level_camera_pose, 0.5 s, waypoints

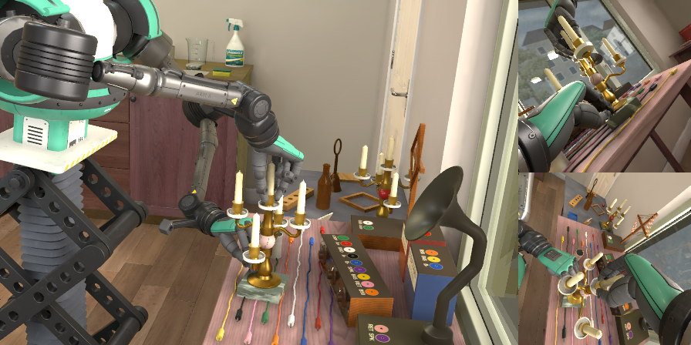R 45 430 1141, -1 100 -1, 61 1 80, 12, tips 15 33 124, 24 60 126, 6 60 125, -10 43 56, -22 42 50. L 27 601 1179, 53 64 -56, -44 77 46, 0, tips 16 -45 122, 25 -50 126, 6 -49 125, -10 -42 60, -22 -40 55. Base. Camera 703, 2 32 95, 100 -6 0
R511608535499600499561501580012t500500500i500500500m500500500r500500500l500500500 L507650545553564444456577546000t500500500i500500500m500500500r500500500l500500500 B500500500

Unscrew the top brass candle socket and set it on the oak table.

R511607535499600499471501596000t501514496i499492497m500493497l501499500 L507651545553564445455577546000t500499499i498506498m500503499
